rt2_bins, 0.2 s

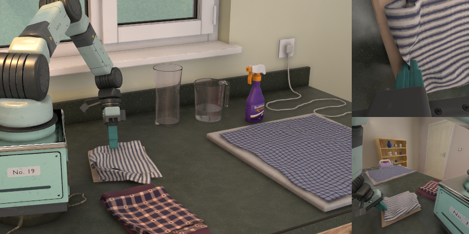R 260 339 30, 0 -43 -90, 0 -90 43, 3. Camera 72 -1424 767, 21 92 -34, 98 -22 2

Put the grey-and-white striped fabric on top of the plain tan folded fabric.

0 128 128 128 128 128 128 145
